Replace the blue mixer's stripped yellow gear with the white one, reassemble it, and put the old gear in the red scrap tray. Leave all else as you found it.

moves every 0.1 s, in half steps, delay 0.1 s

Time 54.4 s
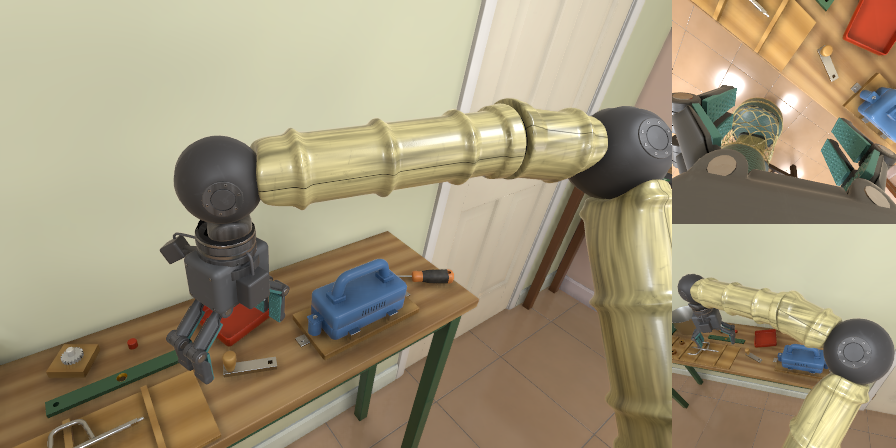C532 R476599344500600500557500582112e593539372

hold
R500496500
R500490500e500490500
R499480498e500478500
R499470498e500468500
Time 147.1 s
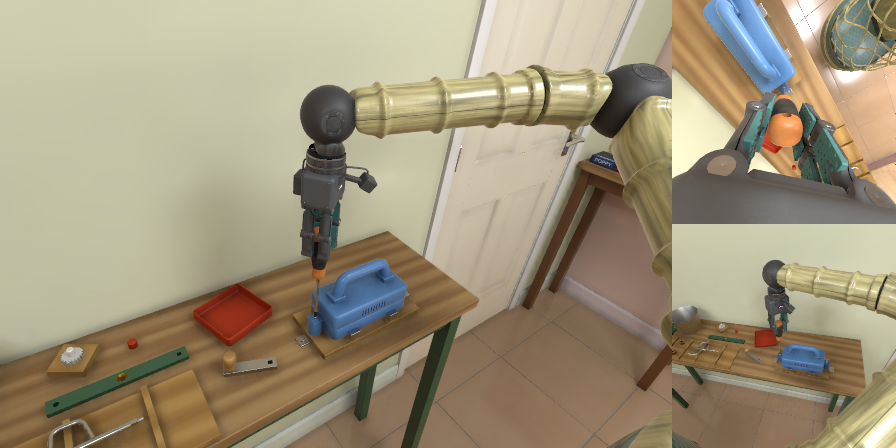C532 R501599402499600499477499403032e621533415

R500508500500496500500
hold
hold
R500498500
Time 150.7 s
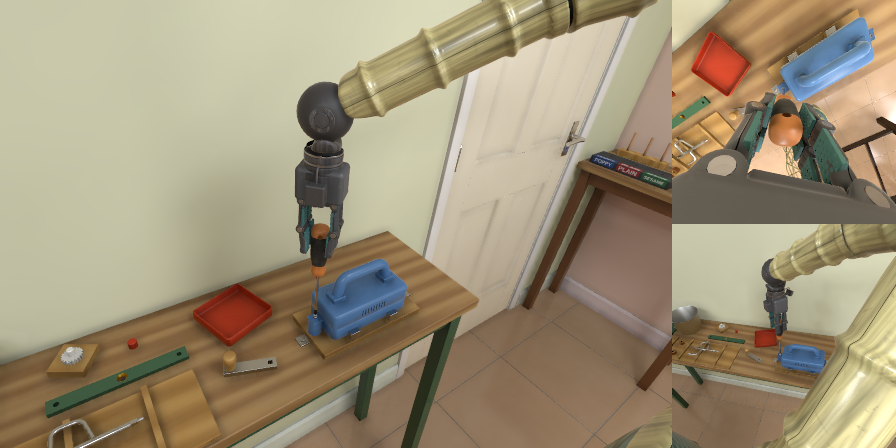C532 R501598402501600499597499477032e605484384

hold
R499504498
R499508498
R499510498
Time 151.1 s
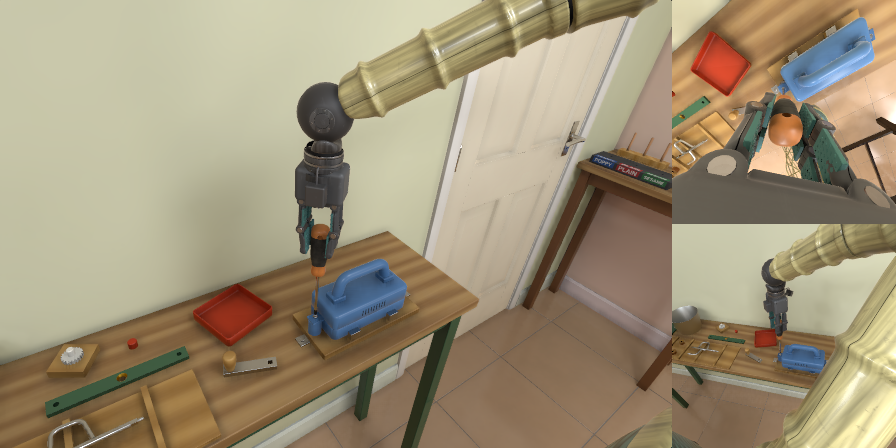C532 R501599402501600499597499477032e605484384

R500510500500496500500
R500508500500474500500e509518518
R500508500500446500500e517532530
R501508502498420501500e524542539
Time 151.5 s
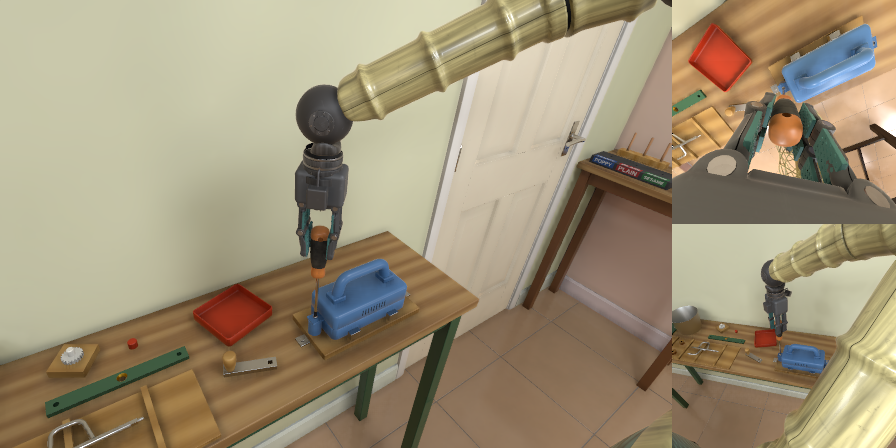C532 R501599402501600500600499490032e605485386

R501508502499404502500e528550544
R500508500501398502500e526552545
R500508500500394500500e523552541
R500508500498394501500e521550537
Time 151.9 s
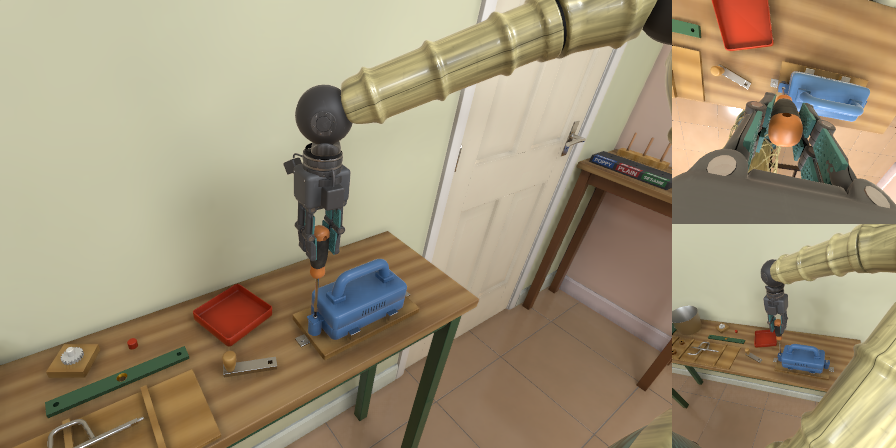C532 R501599402501600500582499558032e610494394

R502508499498396501500e520548534
R502508499501394502500e518546532
R502508499500394500500e515546529
R501508502500396500500e512544528
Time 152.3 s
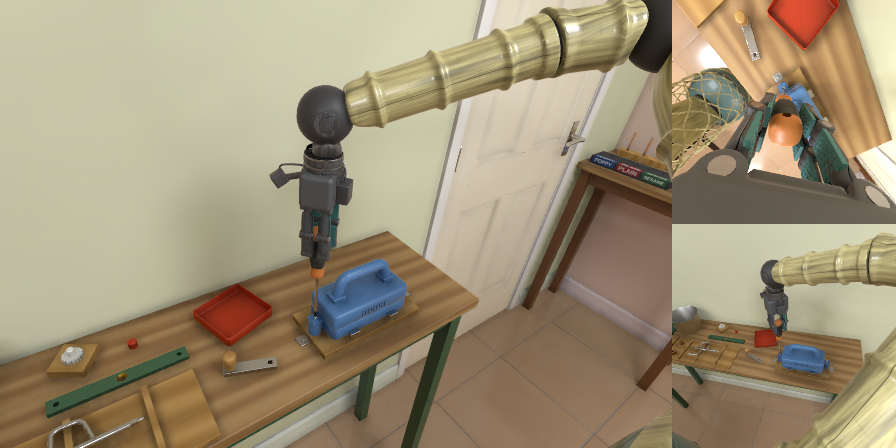C532 R501599402501600501517499599032e614504401

R500508500500396500500e511542524
R502508499500394500500e511540522
R502508499500394500500e511538522
R502508499500396500500e508538521
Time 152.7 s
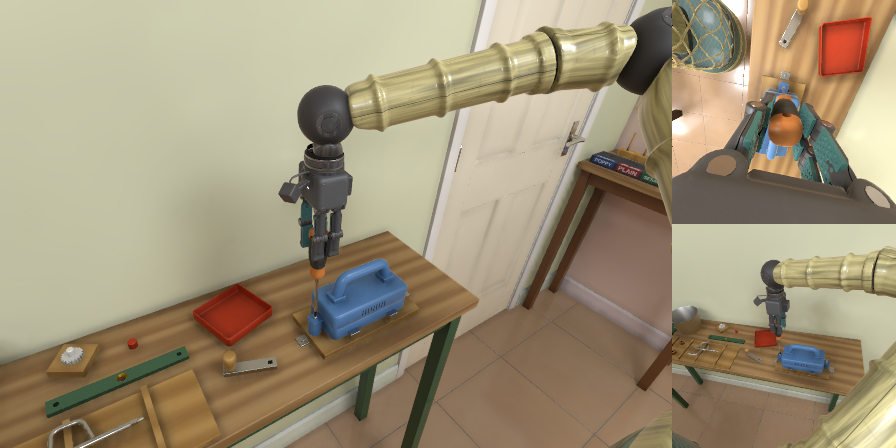C532 R501599402500600501443499582032e617513406

R500508500500394500500e508536519
R500508500500394500500e505536517
R500508500500396500500e507534517
R502508499500394500500e506534515
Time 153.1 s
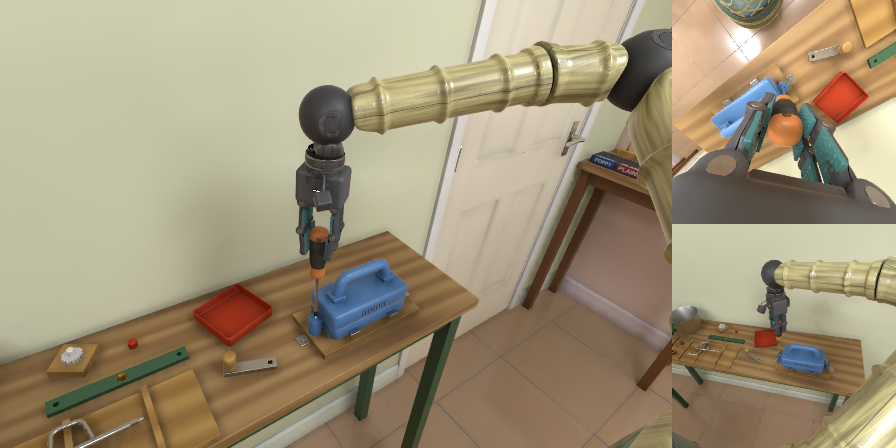C532 R501599402499600501402499518032e619520410

R502508499500394500500e504532513
R500508500500394500500e504532513
R500508500500396500500e502532514
R500508500500396500500e501530512
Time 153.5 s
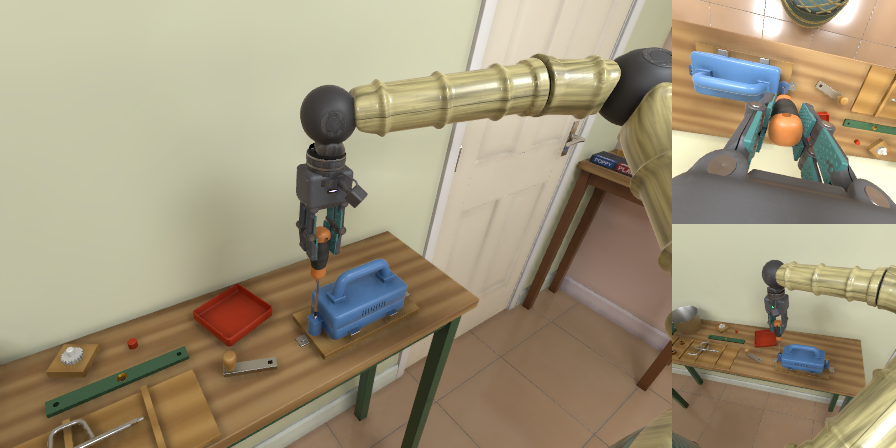C532 R501599402499600500418499443032e620527413

R500508500500398500500e503528512
R500508500502410499500e499526511
R500508500500430500500
R500508500500460500500
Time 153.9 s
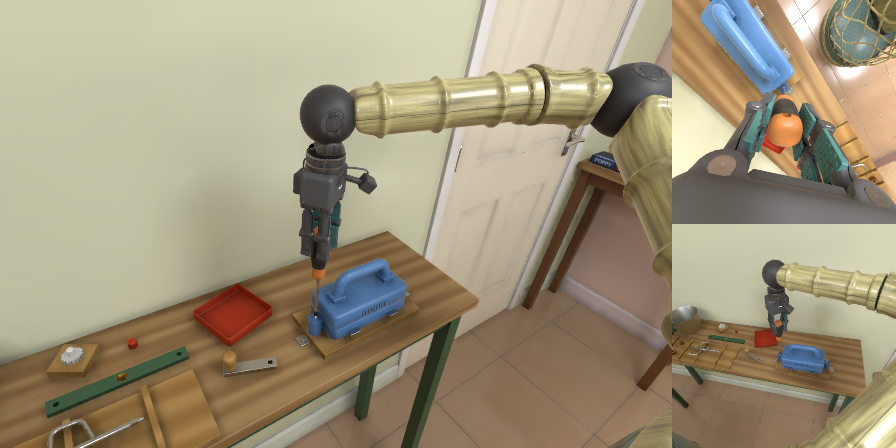C532 R501599402499600499473499404032e621532415

hold
hold
R500498500
R500490500500504500500
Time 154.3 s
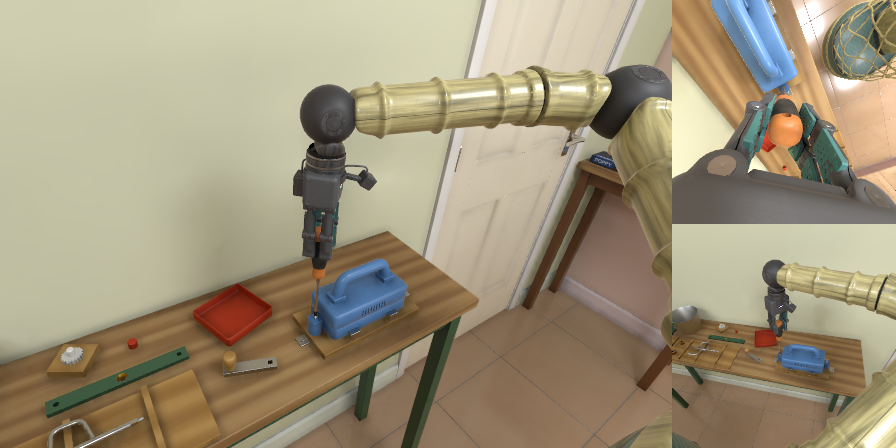C532 R501599402499600499484499401032e621533415

R500490500502526499500
R499492498502552499500
R499496498500578500500e498482492
R498498499500596500500
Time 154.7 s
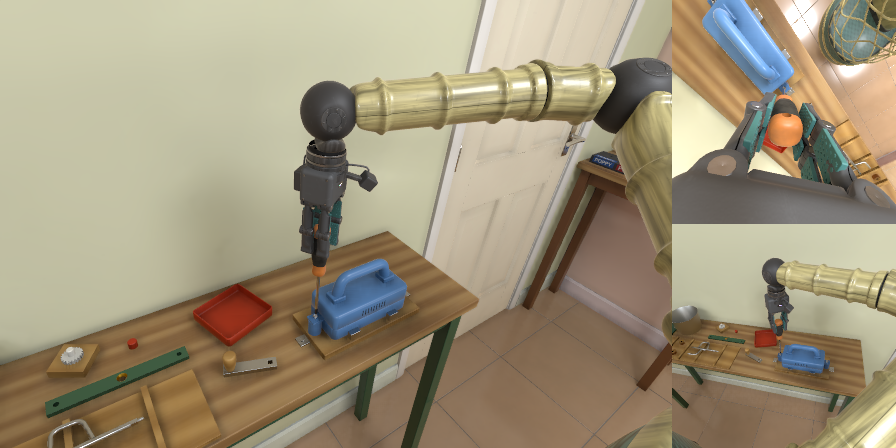C532 R501598402499600500458499409032e621530414

R500500500500602500500e497476490
R499498498500602500500
R499498498500604500500e497474488
R499498498501604498500
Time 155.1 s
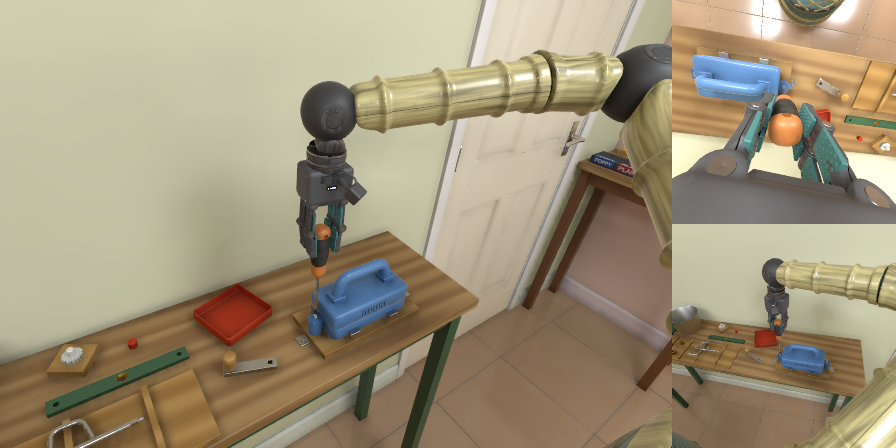C532 R501598402499600500407499464032e621525412

R500500500499604498500e494472487
R500498500500602500500
R499498498500602500500e494470485
R499498498502604499500
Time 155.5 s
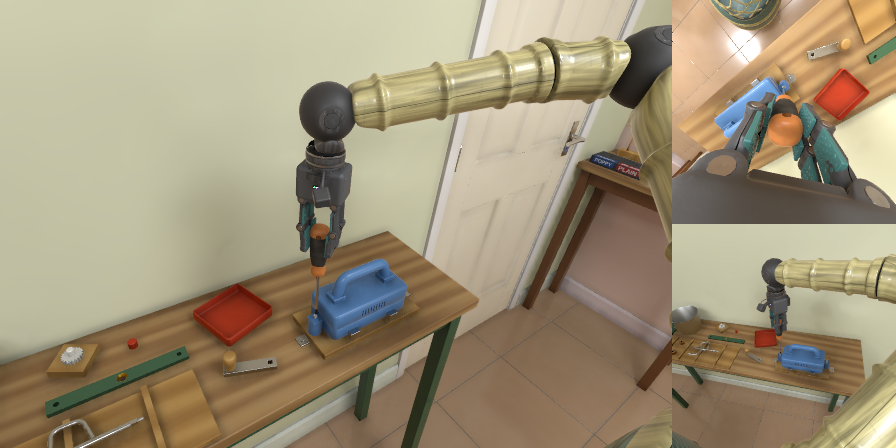C532 R501598402500600501408499540032e619519409

R499500498502604499500e491466482
R498498499500604500500
R500498500499604498500e488466481
R500498500500604500500
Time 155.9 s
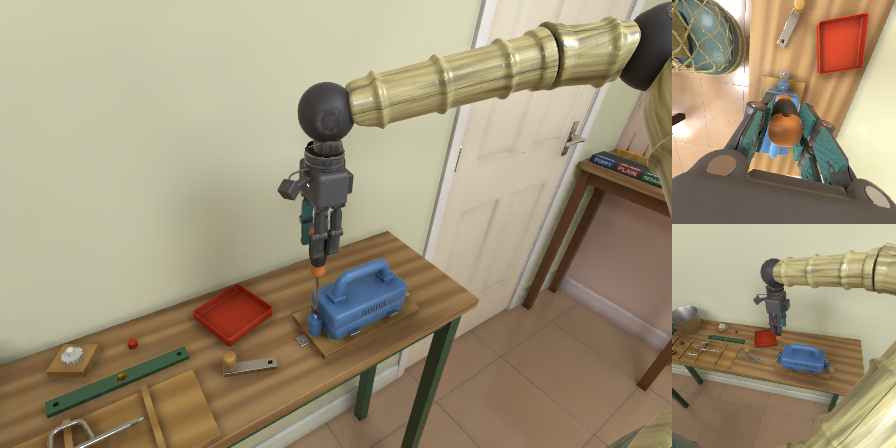C532 R501598402500600501464499593032e617511405

R499500498500604500500e487462477
R498496499500604500500
R498498499501602498500e483458472
R499498498501602498500
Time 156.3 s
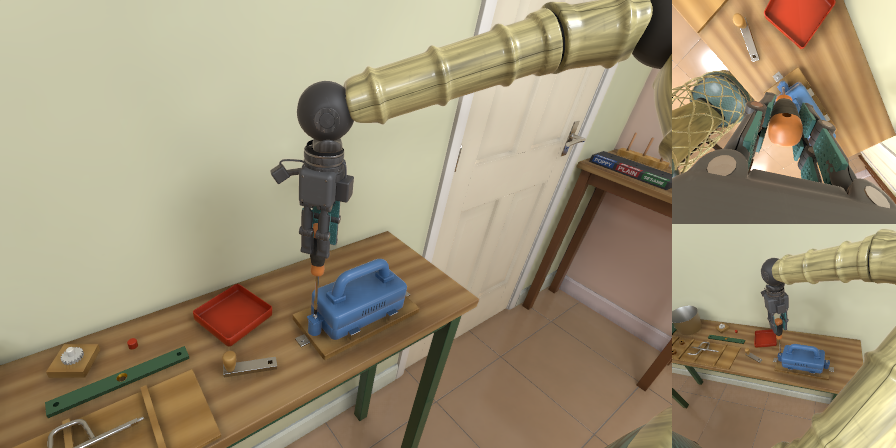C532 R501598402501600500540499592032e614502400

R500498500500604500500e482456468
R500498500500604500500
R499500498500604500500e477454463
R498498499502600499500
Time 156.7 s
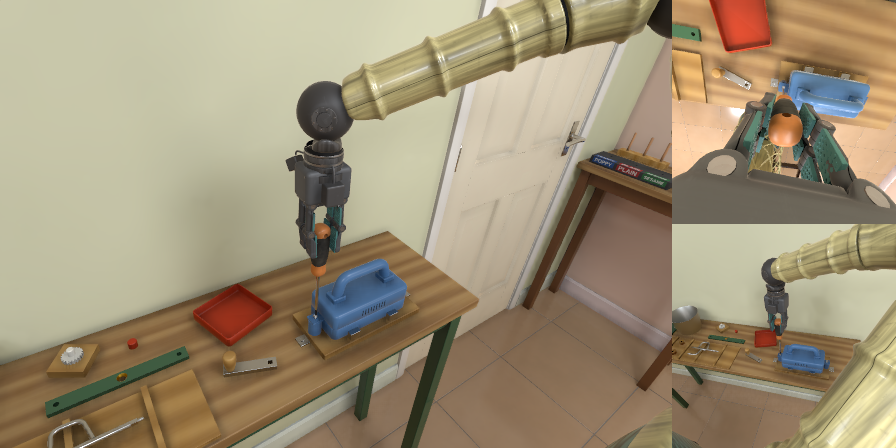C532 R501598402501600499593499537032e610493393

R500496500502586499500e476460461
R500498500500568500500
R500500500500538500500
hold
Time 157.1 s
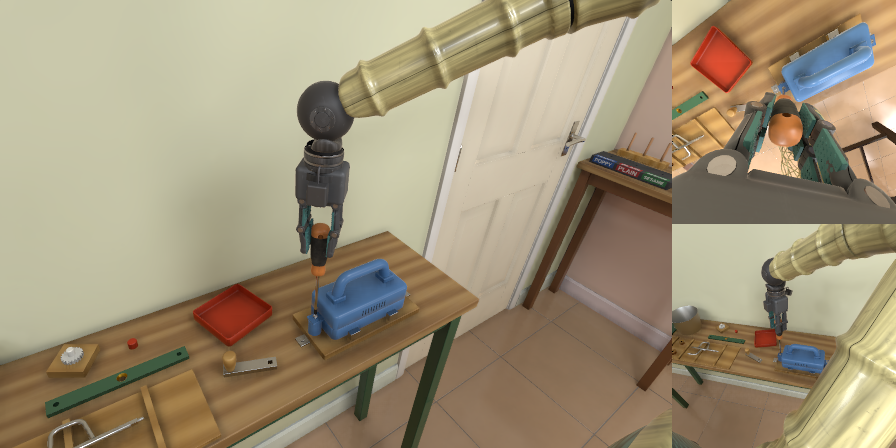C532 R501598402500600499598499479032e605484385

hold
hold
R499502498500500500500
R500508500
R500510500
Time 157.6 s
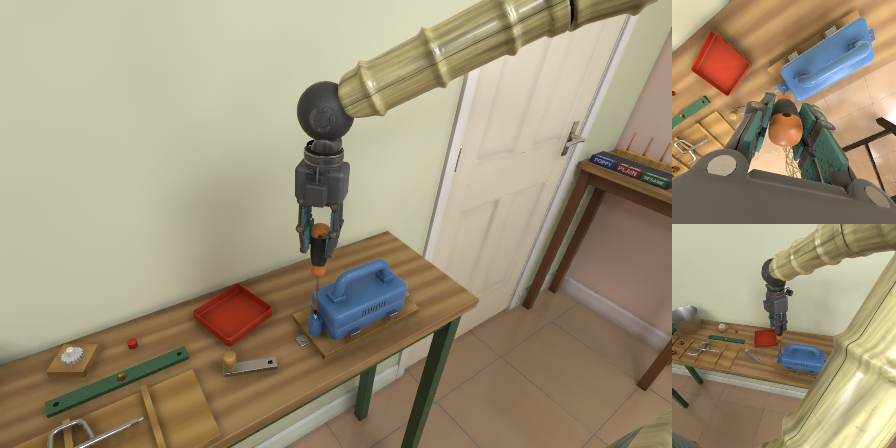C532 R501598402500600499597499477032e604483384

R500510500500496500500
R500508500500474500500e508518519
R500508500500446500500e517532530
R500508500500420500500e524544541
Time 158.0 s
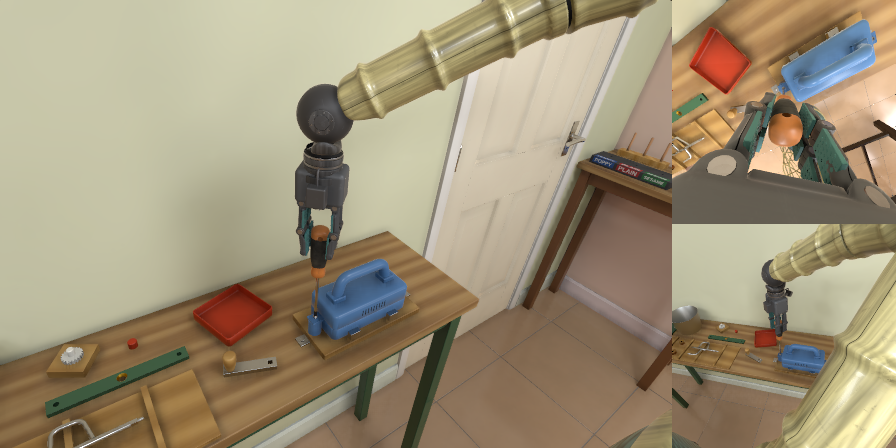C532 R501599402501600499599499485032e604485385

R500508500499404502500e528550544
R500508500498398501500e526552545
R500508500498394501500e525554543
R500508500498394501500e524552539
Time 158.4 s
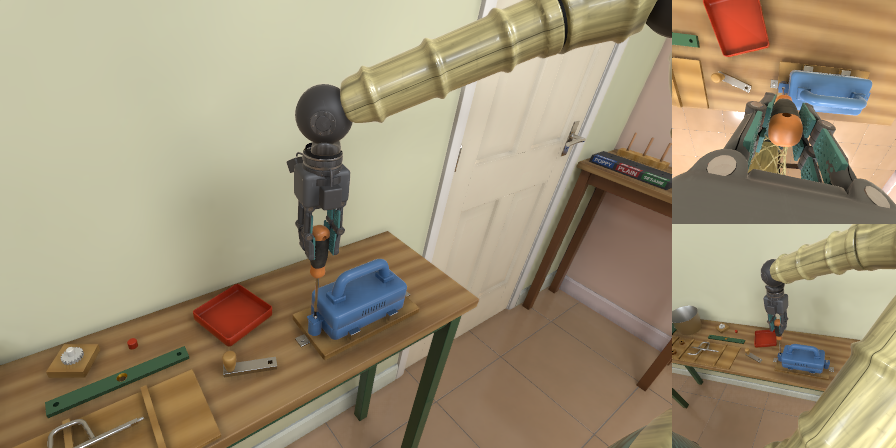C532 R501599402501600500587499549032e610494393

R502508499498394501500e521550536
R502508499500396500500e518548534
R502508499500396500500e515546531
R501508502500394500500e514544527
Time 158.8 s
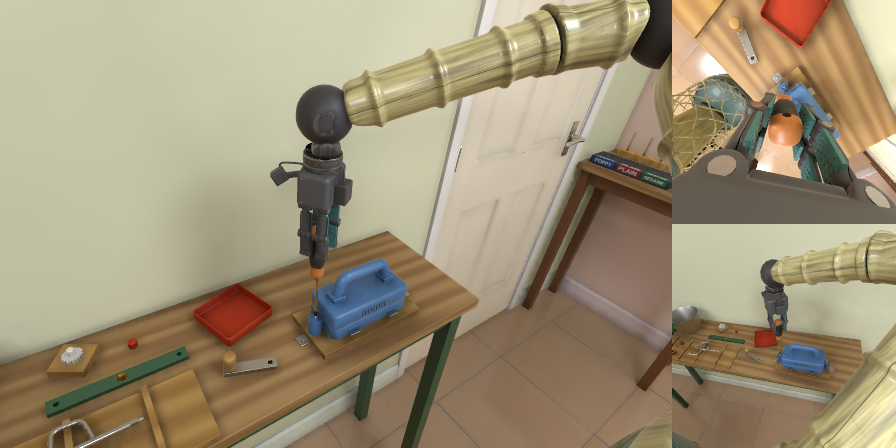C532 R501599402501600501527499596032e614504401

R501508502500394500500e511540524
R502508501500394500500e511540524
R502508499500396500500e511538522
R502508499500394500500e510538520
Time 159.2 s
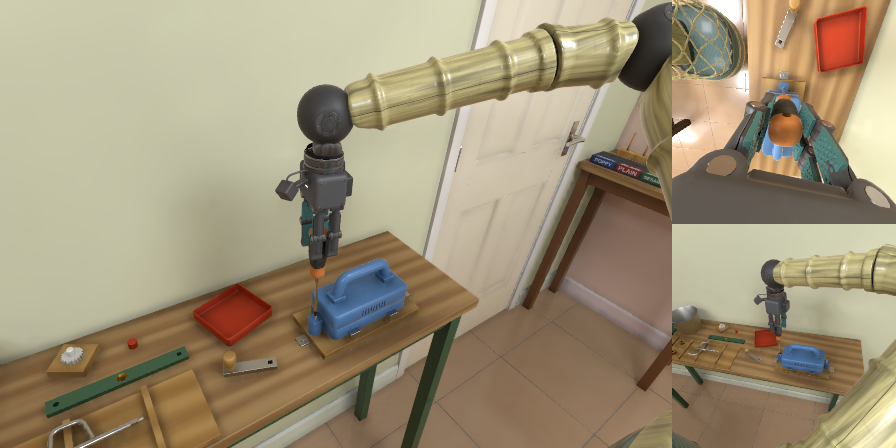C532 R501599402500600501451499587032e617512406

R500508500500394500500e508536519
R500508500500394500500e507536517
R502508499500396500500e507536517
R502508499500396500500e507534517
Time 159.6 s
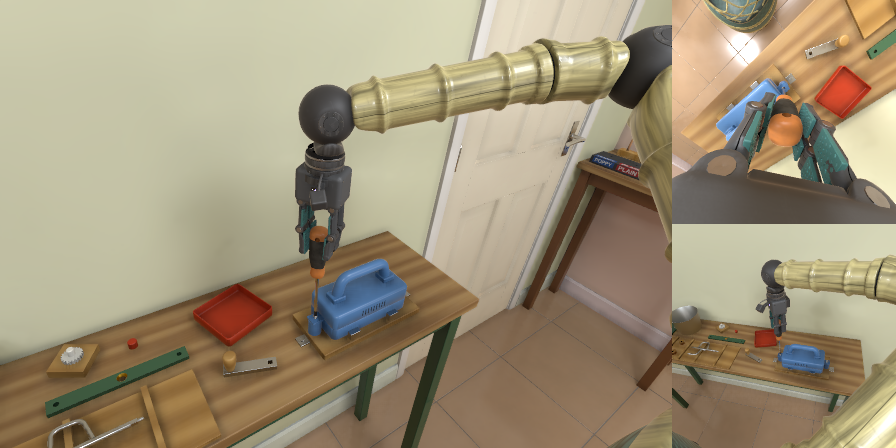C532 R501599402500600501404499527032e619520410

R500508500500394500500e505532515
R501508502500394500500e502534514
R501508502500394500500e504534513
R500508500500394500500e501530512
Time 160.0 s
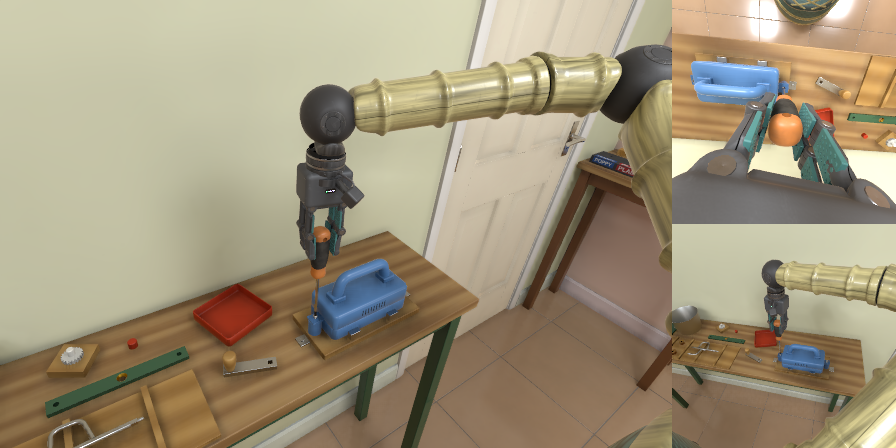C532 R501599402499600500412499452032e620526413

R500508500502398499500e501526510
R500508500502412499500e500520508
R500508500500430500500e500520508
R500508500500460500500
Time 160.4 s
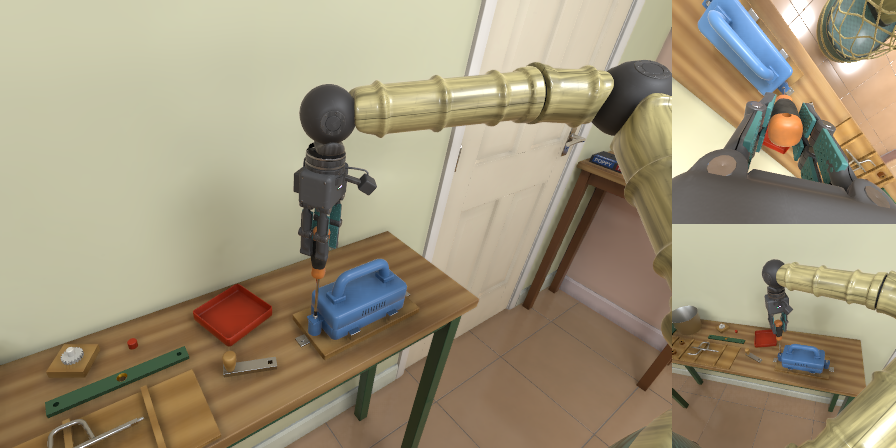C532 R501599402499600499467499406032e621532415

hold
hold
R500498500
R500490500500504500500
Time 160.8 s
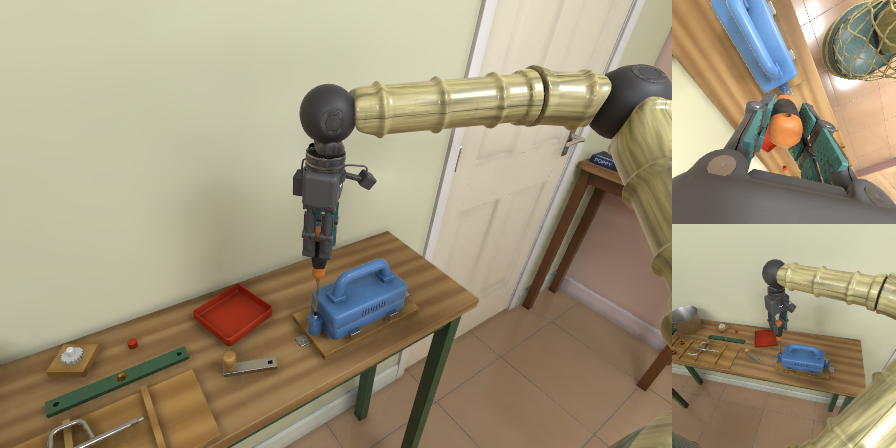C532 R501599402499600499483499401032e621533415

R500488500502526499500
R499492498502552499500
R499498498500578500500e500484494
R499500498500594500500
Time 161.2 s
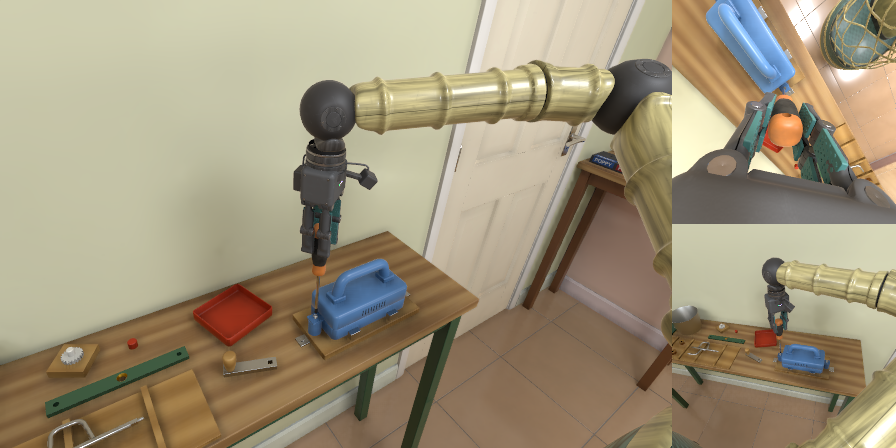C532 R501598402499600500464500407032e621530414

R500500500500602500500e499474490
R499498498500604500500
R499498498500602500500e499474488
R500498500501604498500
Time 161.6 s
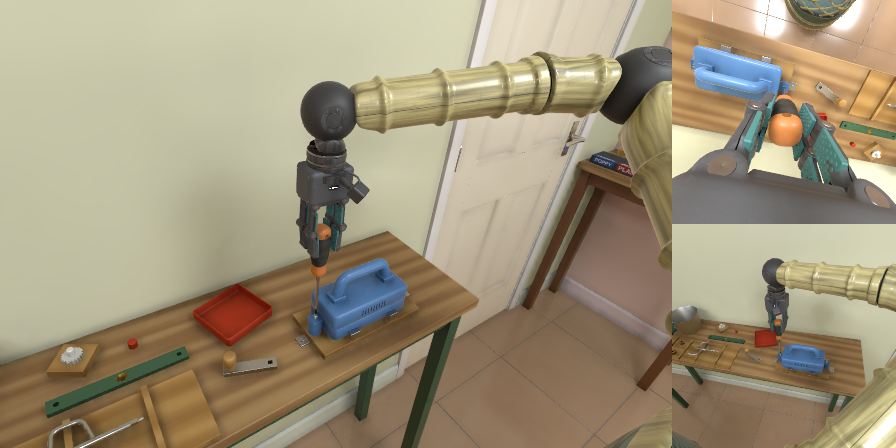C532 R501598402499600500410499456032e620525412

R500498500501604498500e494470487
R499498498500604500500
R499498498500604500500e494470485
R498498499500604500500
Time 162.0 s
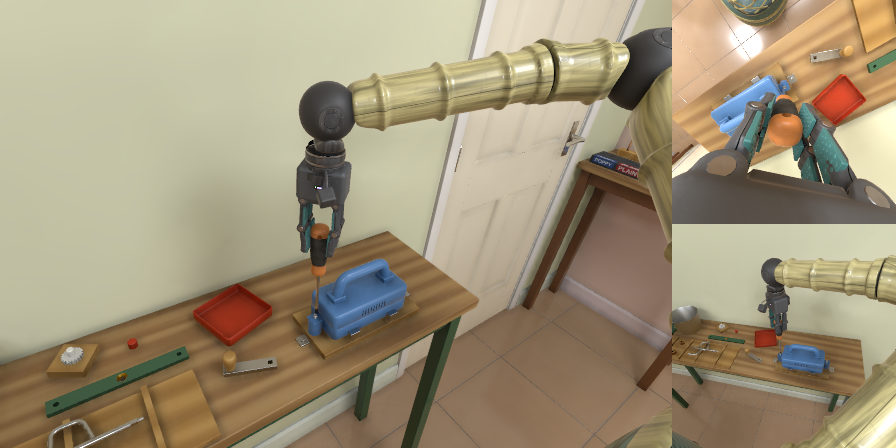C532 R501598402500600501405500532032e619518409

R498498499500604500500e491466482
R499498498502602499500
R500498500501602498500e487464479
R499498498500604500500
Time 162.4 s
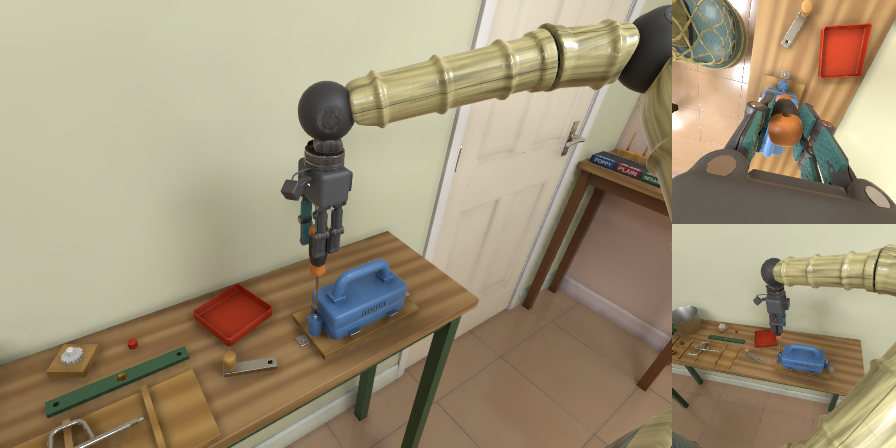C532 R501598402500600501454499589032e617511405

R499500498500604500500e487462477
R500498500500604500500
R498498501500604500500e483458472
R498498499501604498500
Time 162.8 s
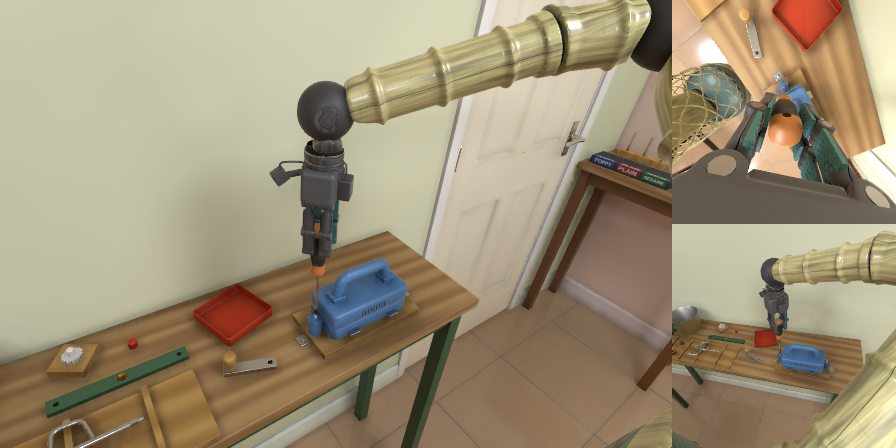C532 R501598402501600500531499595032e614502400

R499498498499602498500e478456467
R499498498500604500500e482458466
R500498500502604499500e479456463
R500498500502600499500
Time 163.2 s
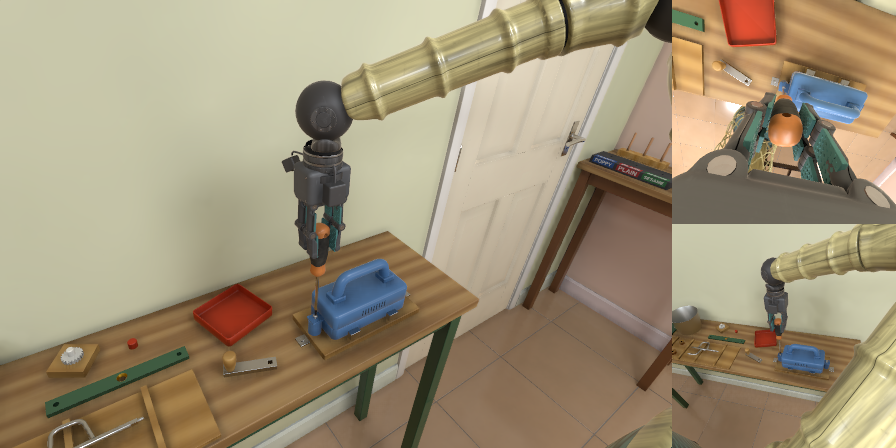C532 R501598402501600499589499546032e610493392

R498498499500586500500e476458461
R498498499500568500500
R500498500500538500500
hold
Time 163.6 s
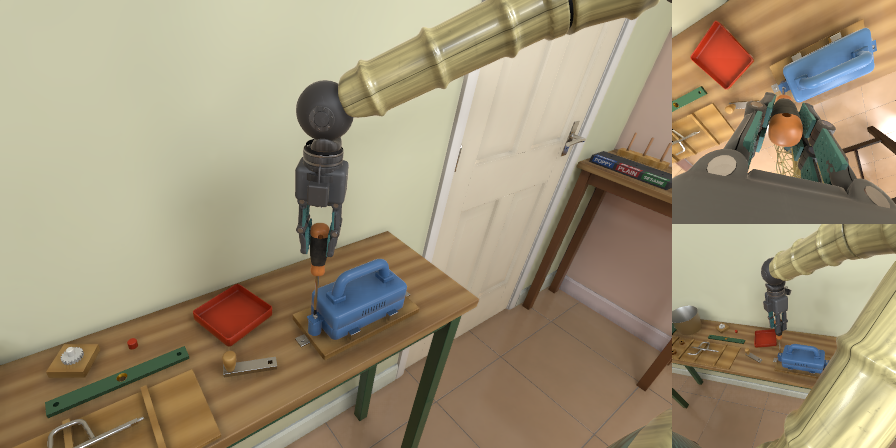C532 R501598402501600499599499483032e605484384

hold
R500500500500500500500
hold
R499504498
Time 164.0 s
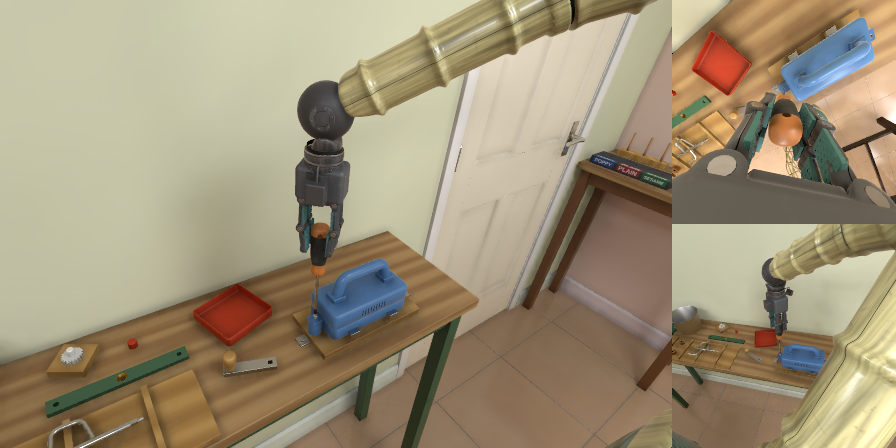C532 R501598402500600499597500477032e604483383

R499508498e497506505
R500510500e498506507
R500508500500496500500e500506506
R500508500500474500500e507516517
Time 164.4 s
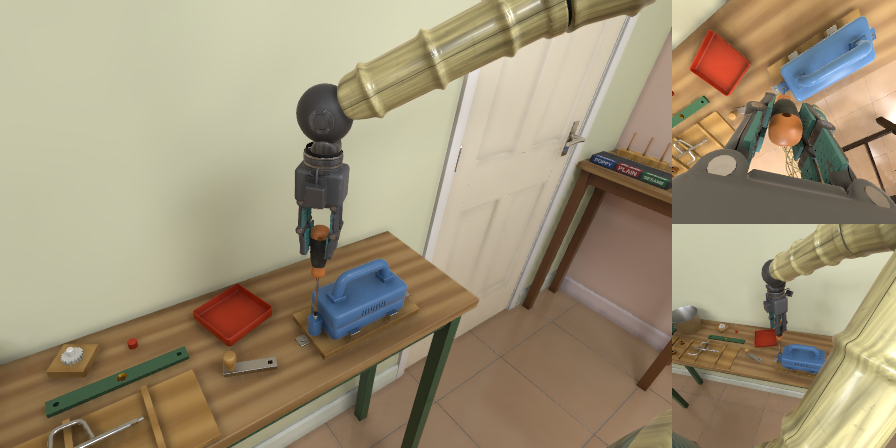C532 R501599402501600499597499478032e604483384

R500508500500446500500e517530528
R501508502500420500500e524542539
R501508502499404502500e528550546
R501508502499398502500e528552544
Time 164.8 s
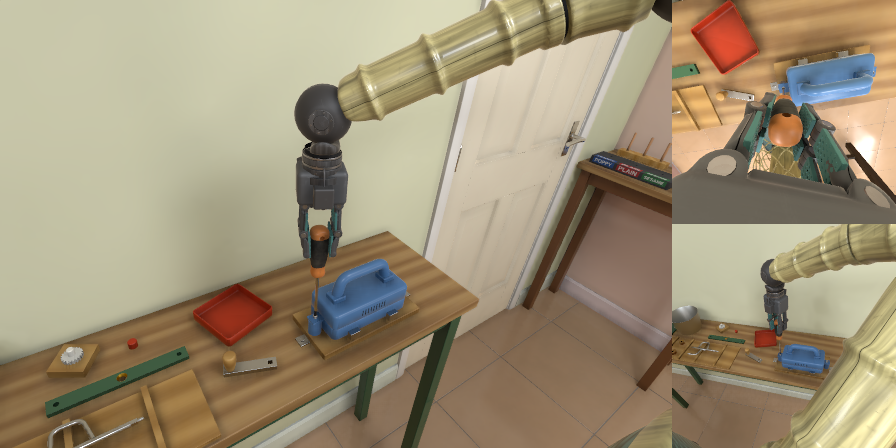C532 R501599402501600500597499523032e607489389

R500508500501394502500e524552541
R500508500500394500500e522552539
R500508500498396501500e519550536
R502508501498394501500e518548534
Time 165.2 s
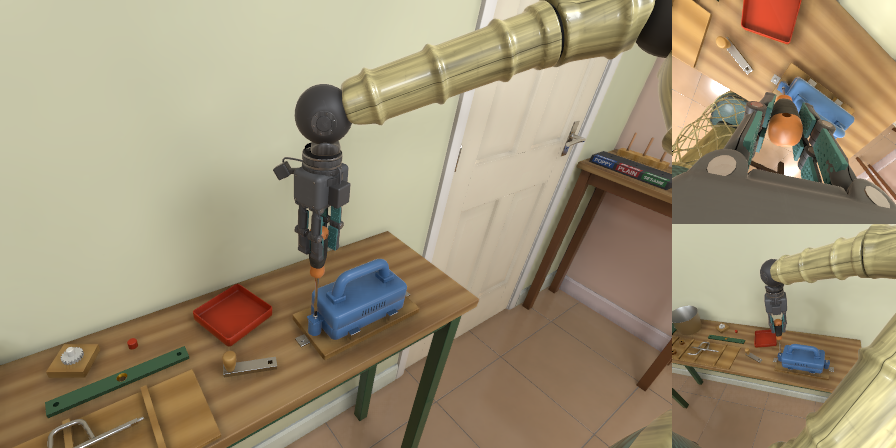C532 R501599402501600501554499584032e612499397

R502508499500394500500e517546530
R502508499500396500500e515546529
R500508500500396500500e512542526
R502508501500394500500e511540524
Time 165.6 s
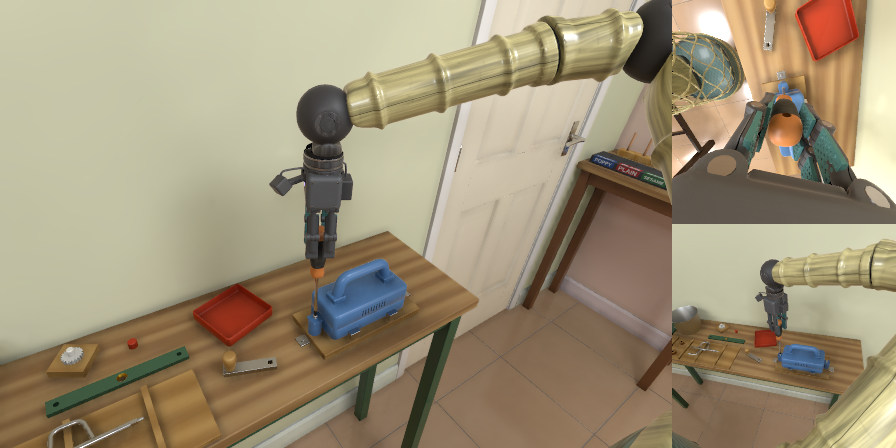C532 R501599402501600501479499598032e616508403

R502508501500394500500e511540522
R502508499500396500500e510538520
R500508500500396500500e507536517
R500508500500394500500e507536517
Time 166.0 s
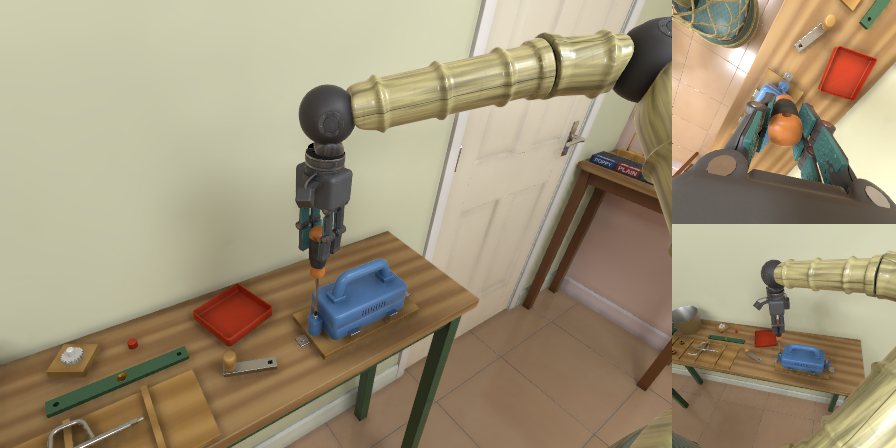C532 R501599402500600501416499554032e618516408

R501506502500394500500e507536517
R502506501500396500500
R502506499500396500500e505532515
R500506500502394499500
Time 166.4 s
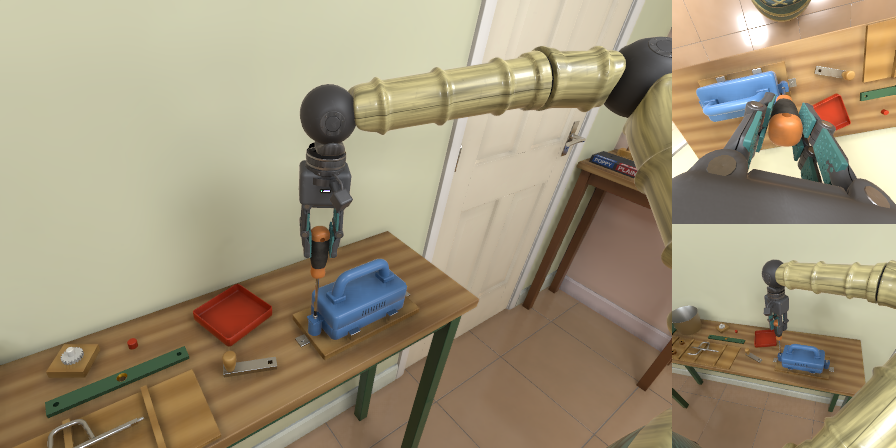C532 R501599402499600500402499480032e620523411

R500506500500394500500e502532514
R501506502500394500500
R500506500500398500500e501530512
R500506500500412500500
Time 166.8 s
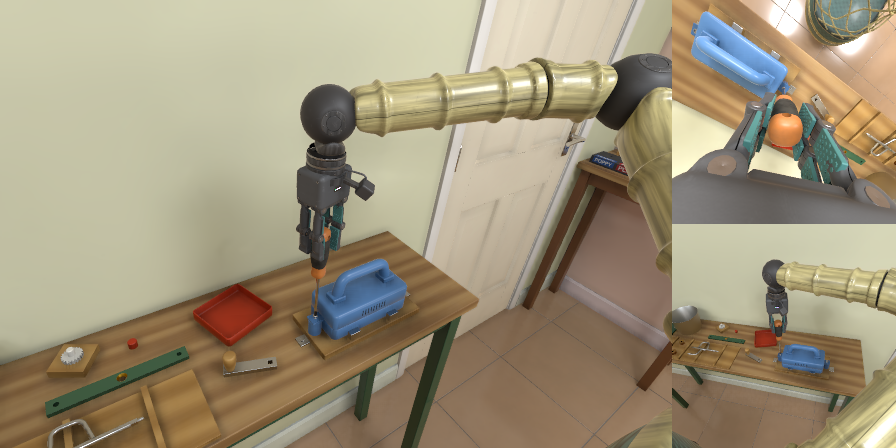C532 R501599402499600499445499416032e621529414

R500506500500432500500
R500506500500460500500
hold
hold
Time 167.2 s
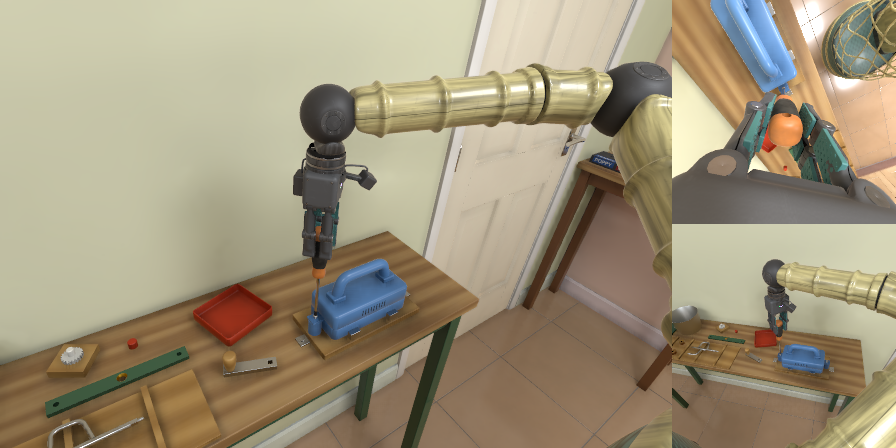C532 R501599402499600499483499401032e621532415

hold
R500486500
R500462500e503492495
R501430502e505480490
R503410503500502500500e509470487
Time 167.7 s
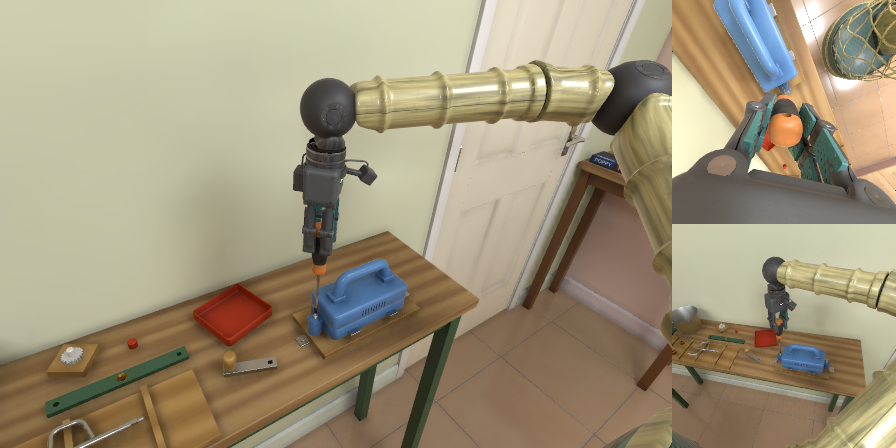C532 R501595402499600499484499401032e621531414

R507398510501522502500e516462483
R518408518497546503500
R538440539488572510500
R559476560479594514500e594522487
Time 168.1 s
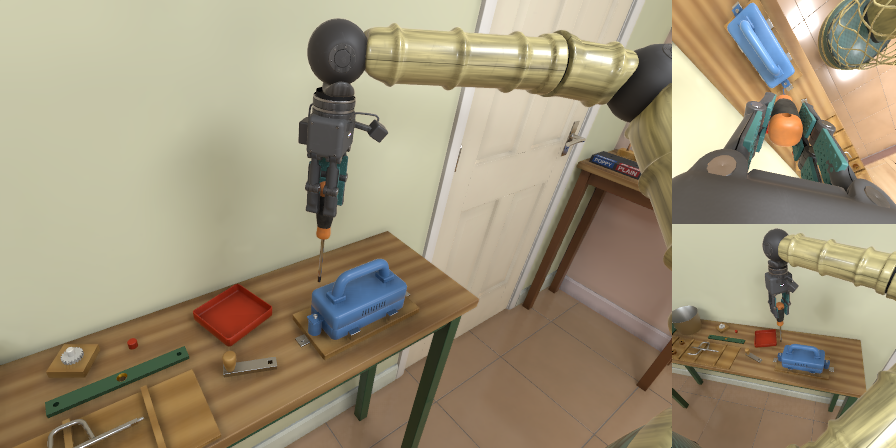C532 R503575404498600498467498406032e625524411

R573498572473604516500e609544489
R576506574469604513500e608550485
R571512571463600509500e599550481
R568514570458600506500e590552480
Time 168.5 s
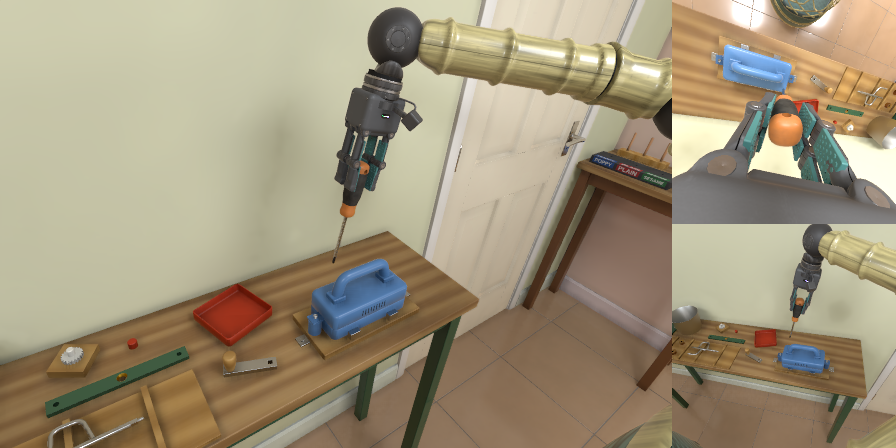C532 R518573419481597487414477455032e647531408

R571516571455598503500e584552480
R573520572450598500500
R571522571443594498500
R568524570441586497500
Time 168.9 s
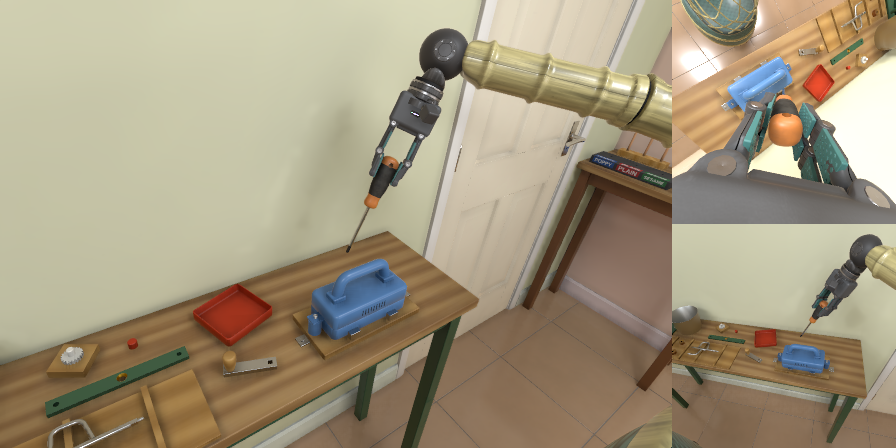C532 R534577435463589475410472534032e665542403

R566528570446568499500
R568532570454548505500
R568536568467526514500
R563542565478508523500
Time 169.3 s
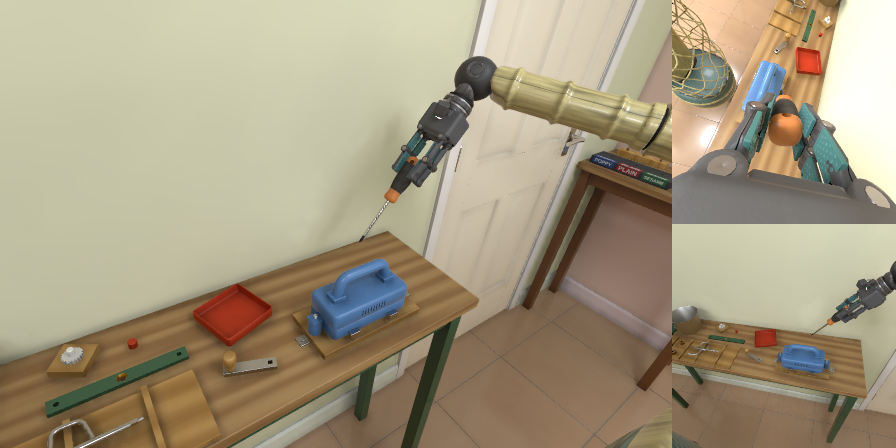C532 R549583450446576464441497581032e676552399

R555558559483502526500
R548572550483500526500e512548499
R542580542485500525500
R538584537485502525500
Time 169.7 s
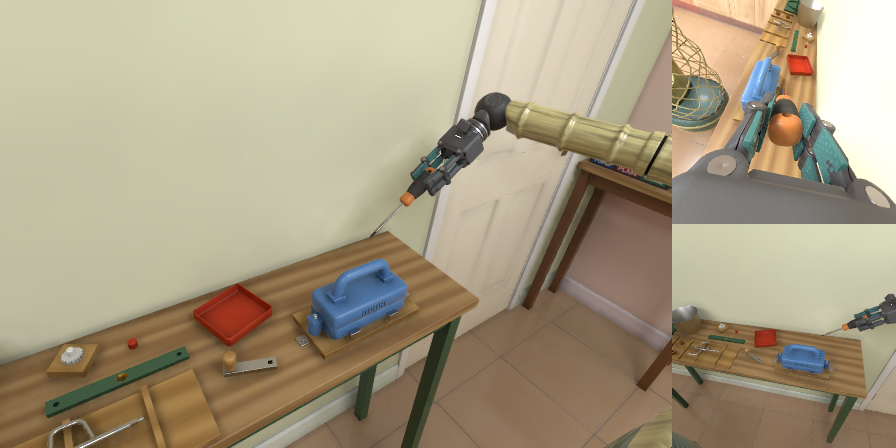C532 R562596463432558455445500583032e680562398

R535586535485502525500
R535590534485500525500
R530592533484500523500
R527592529484500523500
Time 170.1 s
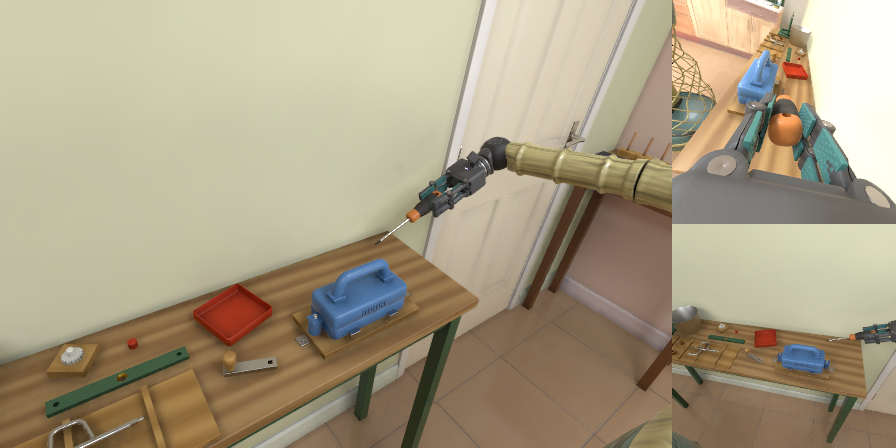C532 R571615472423538449445499583032e678569401

R525592528485502525500
R520590525484502523500
R514582519487500519500
R507572510491500513500
